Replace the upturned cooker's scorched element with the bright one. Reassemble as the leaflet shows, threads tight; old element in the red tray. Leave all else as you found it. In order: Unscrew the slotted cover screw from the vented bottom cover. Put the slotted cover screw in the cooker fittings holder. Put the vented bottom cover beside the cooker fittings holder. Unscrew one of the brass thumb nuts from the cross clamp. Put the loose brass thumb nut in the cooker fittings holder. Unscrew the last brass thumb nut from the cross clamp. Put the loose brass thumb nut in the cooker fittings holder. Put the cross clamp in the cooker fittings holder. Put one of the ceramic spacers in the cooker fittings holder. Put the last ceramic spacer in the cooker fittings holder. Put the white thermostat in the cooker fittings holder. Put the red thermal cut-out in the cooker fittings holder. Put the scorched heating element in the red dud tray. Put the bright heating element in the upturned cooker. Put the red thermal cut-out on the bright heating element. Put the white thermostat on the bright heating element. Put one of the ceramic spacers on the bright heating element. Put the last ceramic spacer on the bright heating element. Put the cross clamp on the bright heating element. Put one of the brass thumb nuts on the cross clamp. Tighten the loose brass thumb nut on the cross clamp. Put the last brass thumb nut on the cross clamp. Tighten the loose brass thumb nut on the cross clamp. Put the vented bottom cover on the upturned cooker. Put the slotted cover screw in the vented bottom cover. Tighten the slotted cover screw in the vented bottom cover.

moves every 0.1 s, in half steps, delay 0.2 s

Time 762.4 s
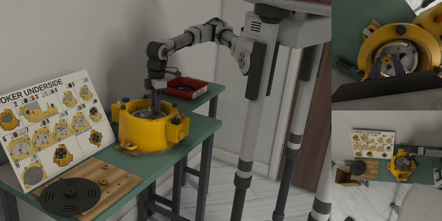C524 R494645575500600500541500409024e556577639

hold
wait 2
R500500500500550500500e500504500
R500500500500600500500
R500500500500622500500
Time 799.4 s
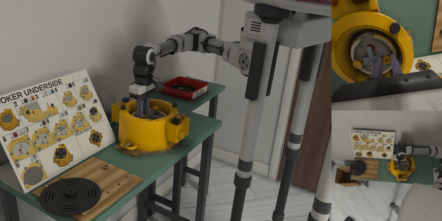C524 R483645557500600500439500421023e535587630

R500500500500624500500
R500500500500624500500
R500500500500624500500e499506498
R500500500500624500500
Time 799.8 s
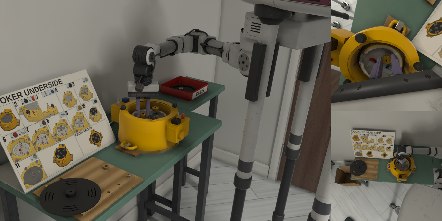C524 R482645557500600500400500510023e535589630

R500500500500624500500
R500500500500622500500e499508498
R500500500500622500500
R500500500500624500500e503514501
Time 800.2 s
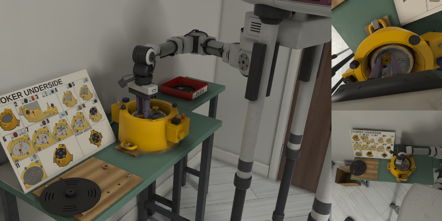C524 R482645557500600500445500584023e535590630

R500500500500624500500
R500500500500624500500
R500500500500624500500
R500500500500624500500e499512498
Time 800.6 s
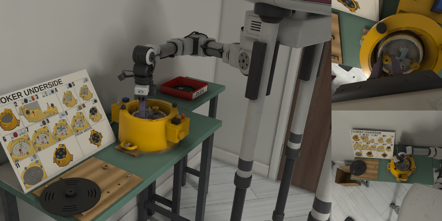C524 R482645557500600500520500598023e535592630

R500500500500622500500
R500500500500622500500
R500500500500616500510e498508497
R500500500499576498508
